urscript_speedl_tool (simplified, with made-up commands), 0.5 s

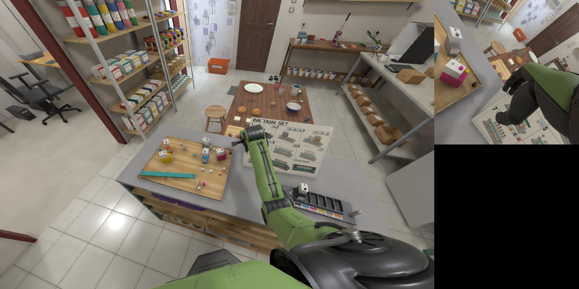R 150 584 510, 17 98 4, -11 -2 99, 47, tips 15 16 124, 24 77 125, 6 78 125, -10 40 67. Base. Camera 759, 0 75 66, 100 0 0

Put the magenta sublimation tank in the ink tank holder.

speedl(in_tool([-0.002, -0.001, 0.001, 0.00, 0.00, 0.00]), a=5)
rq_move(130)
set_thumb([0.000, 0.000, 0.000])
set_index([0.000, 0.000, 0.000])
set_middle([0.000, 0.000, 0.000])
set_ring([0.000, 0.000, 0.000])
set_base([0.000, 0.000, 0.421])
